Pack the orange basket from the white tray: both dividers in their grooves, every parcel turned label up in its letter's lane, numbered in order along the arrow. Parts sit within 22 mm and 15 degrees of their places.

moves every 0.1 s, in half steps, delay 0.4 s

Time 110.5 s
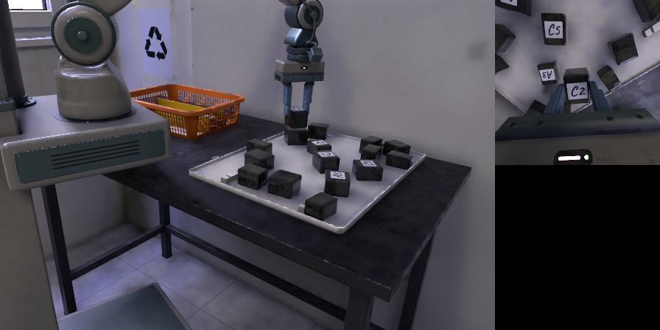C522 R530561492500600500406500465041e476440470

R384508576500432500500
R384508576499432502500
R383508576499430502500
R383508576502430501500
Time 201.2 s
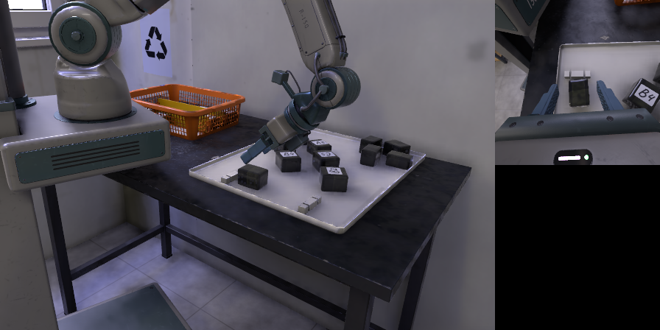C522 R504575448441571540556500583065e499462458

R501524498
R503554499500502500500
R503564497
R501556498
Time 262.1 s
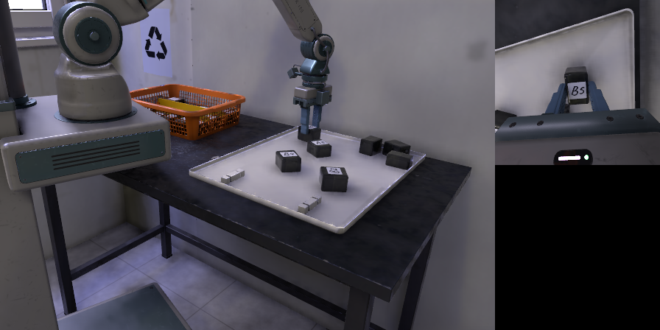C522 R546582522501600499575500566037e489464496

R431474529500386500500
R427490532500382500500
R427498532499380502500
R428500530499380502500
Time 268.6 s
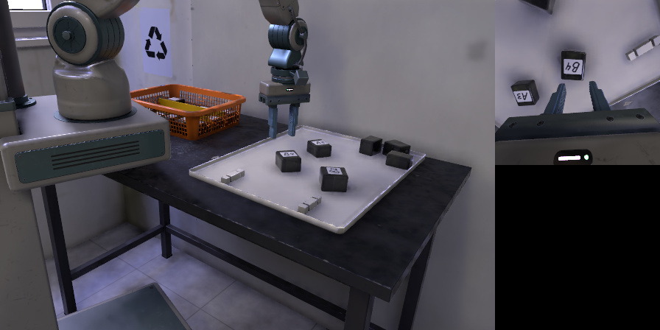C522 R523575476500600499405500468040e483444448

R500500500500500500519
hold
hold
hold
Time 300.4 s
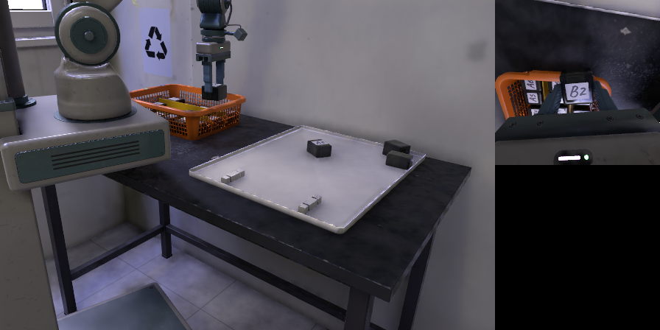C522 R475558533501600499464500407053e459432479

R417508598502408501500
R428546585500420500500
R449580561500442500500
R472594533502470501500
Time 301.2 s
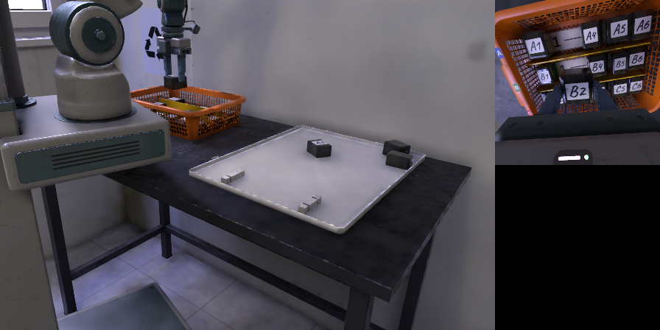C522 R442562572502600499579498439053e465449507

hold
R499532496
R499564491
R500574494
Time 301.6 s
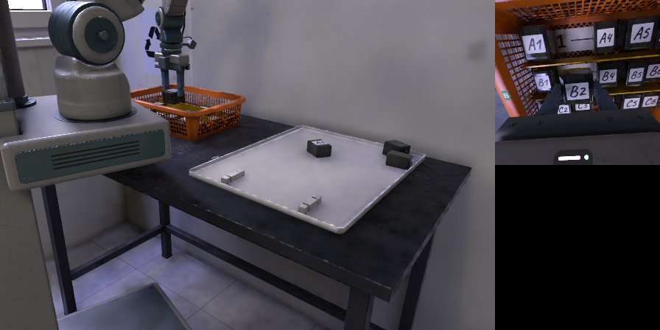C522 R441572573501600500582499443053e466455513

R503554497
R517528487
R526510479
R503502497
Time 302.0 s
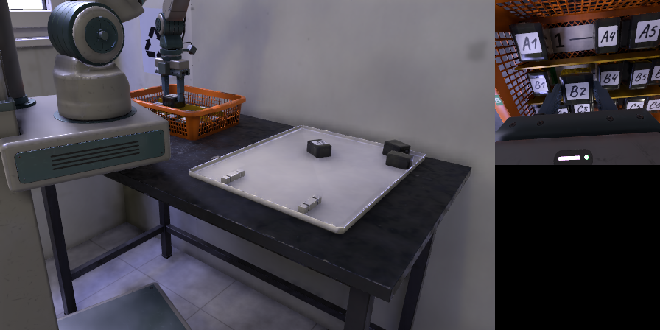C522 R441578572501600500582499443053e466458516

R469502521
R449502537
R453502532
R472500520
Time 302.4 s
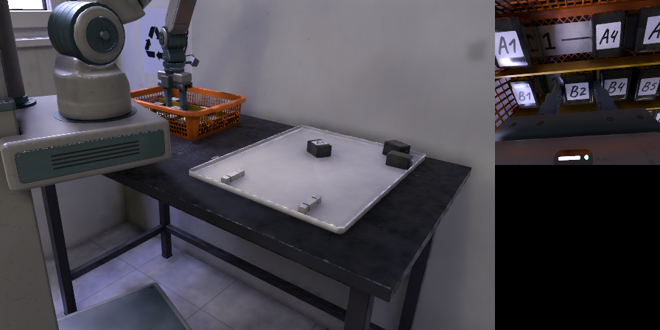C522 R443586570501600500582499443053e468461518

R488500509
hold
hold
R501500498
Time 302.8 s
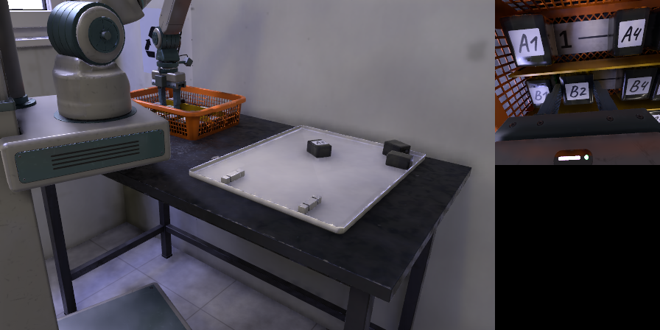C522 R436586576501600500582499443053e463464523

hold
hold
R503500499
hold
hold
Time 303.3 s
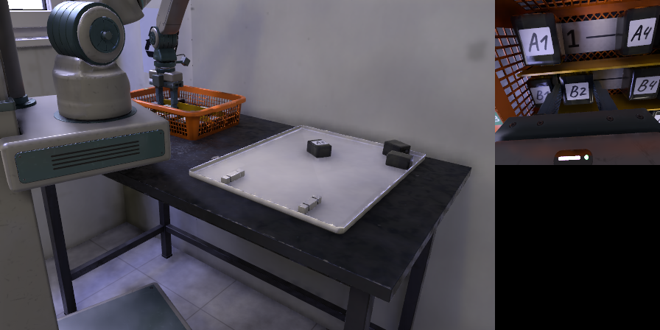C522 R434586577501600500582499443053e463464524

hold
R500502500500500500510
R500502500500500500503
R500494500
R500456500
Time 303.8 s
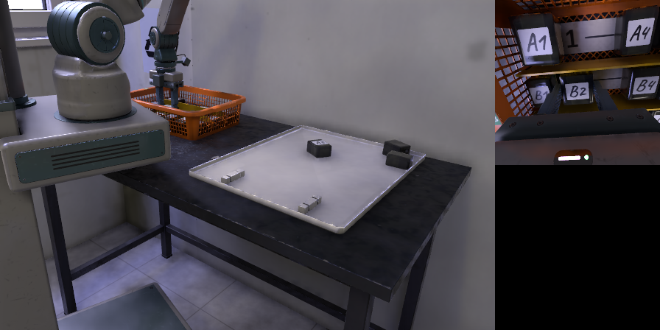C522 R435586576501600500582499443053e463464523

R503412497500504500500
R516382491503518499500
R535382478503538499500
R564416461504572495500
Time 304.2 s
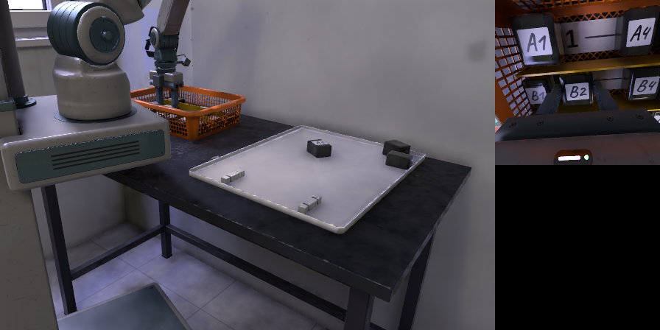C522 R435586576501600500582499443056e463464523

R589458444505602493500
R604492439503616491500
R606506438502618488500
R606510438500618487500
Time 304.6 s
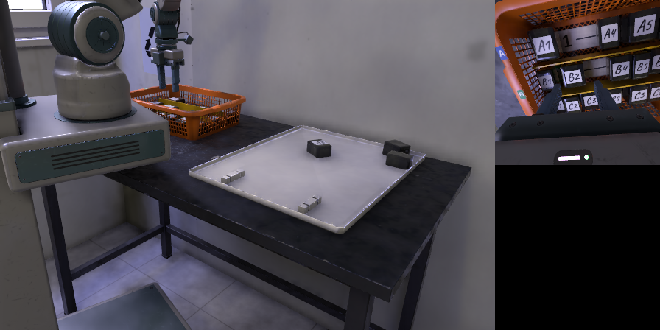C522 R438566575502600501574499433056e462451511

R605510437498620489500
R606510438495620490500
R606512438493618491500
R605510437491618490500
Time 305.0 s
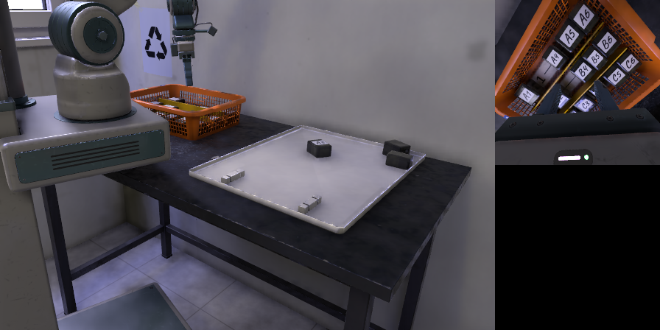C522 R458561563509600500507499400056e458441501

R605510435488618492500
R605510437487618495500
R606512438487620500500
R607510436489620500500
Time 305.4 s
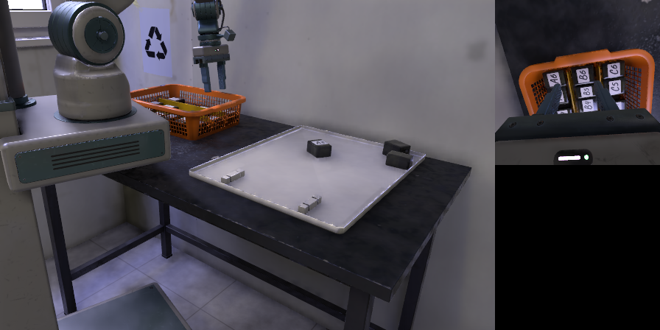C522 R479563550512599488430500429056e458440500

R605510435489618502500
R605510437490618505500
R605512437491618507500
R605512435495618509500
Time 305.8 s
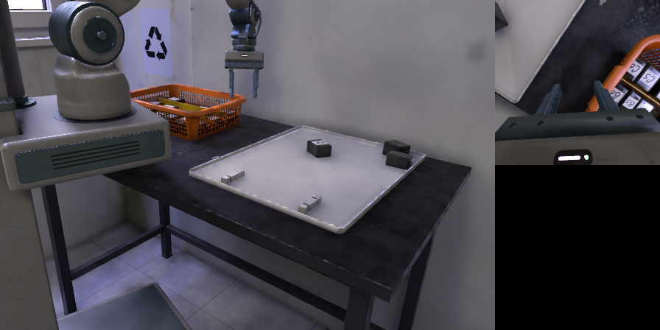C522 R501565537498597475400500505056e467446501

R605510437497618509500
R605510437499618510500
R605512437500618511500
R605512437502618511500
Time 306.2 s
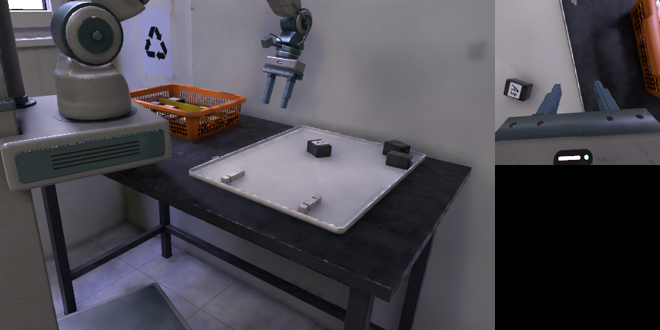C522 R522567525475594479438500578056e481456498

R605510437505618510500
R605510437508618507500
R605510437509618505500
R605510437511618504500
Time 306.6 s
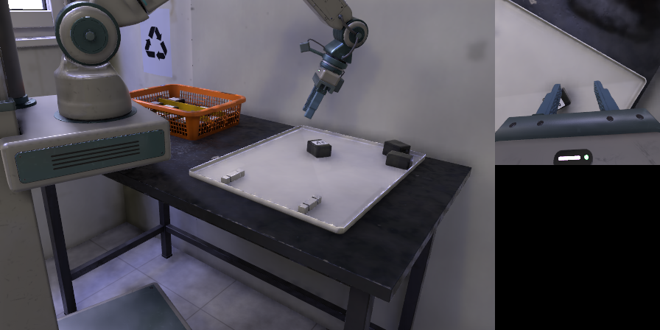C522 R544569512461592507517500599056e496468487

R604510439512618502500
R604510439511620500500
R603508441511618498500
R591508447510602495500
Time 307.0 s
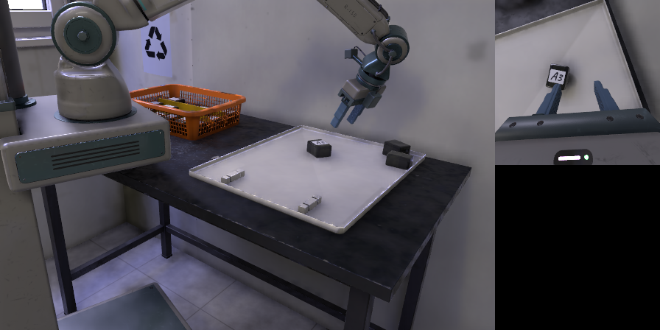C522 R565571499475588540585500553056e505475473

R571508455506582494500
R540504476501548496500
hold
hold
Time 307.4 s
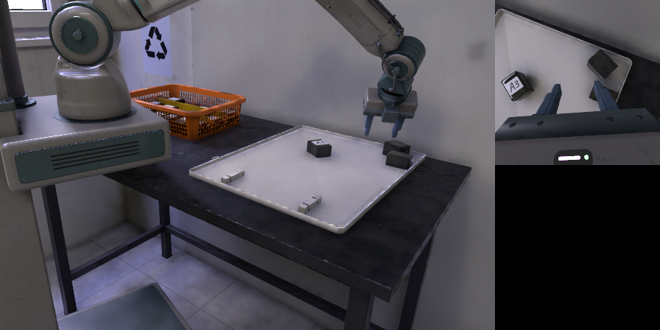C522 R587574487514584552596501473056e506475464

hold
R499500502500500500500
hold
R499500502500500500514
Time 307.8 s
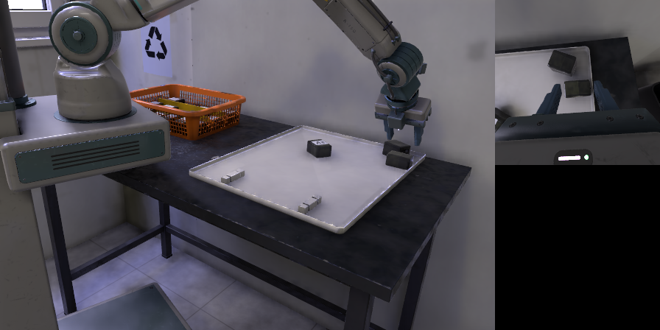C522 R597574480535582545579500438056e506475463

hold
hold
hold
R500516500
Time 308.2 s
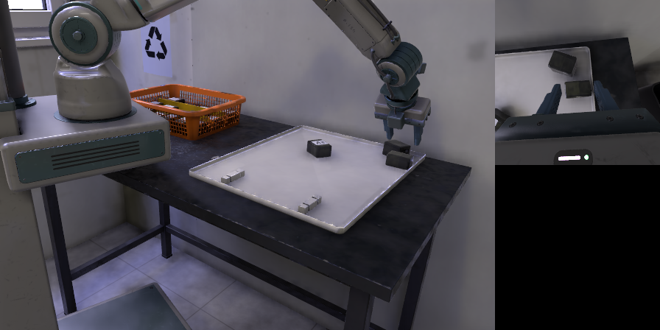C522 R597574481535582545579500438056e506474463

R502544501501498498500
R502560501
R502554501
R499534502
R500518500
